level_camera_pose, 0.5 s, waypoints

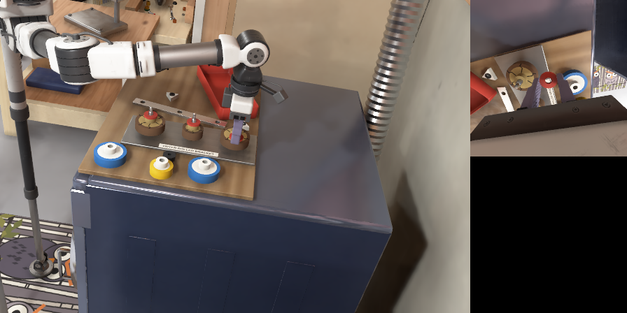R 101 671 1006, 0 100 1, -9 1 -100, 33. Base. Camera 773, 9 59 80, 99 -15 0
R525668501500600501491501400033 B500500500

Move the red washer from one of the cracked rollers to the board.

R525687490500600501491500400000
